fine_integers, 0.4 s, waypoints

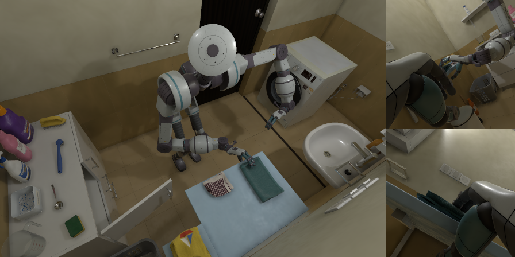R 591 107 793, 94 1 -34, 34 1 94, 87, tips 21 4 153, 30 112 155, 6 112 155. L 412 506 766, 15 -63 -76, -21 74 -65, 24, tips 21 -36 153, 30 -80 154, 6 -81 154. Base. Camera 813 -607 2055, -45 36 -82, 55 83 6
59060,10692,79256,14490,14753,10248,8737,2126,413,15299,2991,11196,15468,584,11184,15480,41240,50612,76575,-3813,28579,-10494,2411,2131,-3589,15300,2974,-8025,15443,559,-8056,15442,0,0,0

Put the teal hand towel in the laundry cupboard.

59057,10703,77598,14512,14717,10222,8793,2128,375,15296,2985,11219,15466,590,11206,15482,41242,50609,76559,-3814,28580,-10497,2410,2126,-3598,15300,2979,-8082,15432,556,-8054,15439,-5,3,0
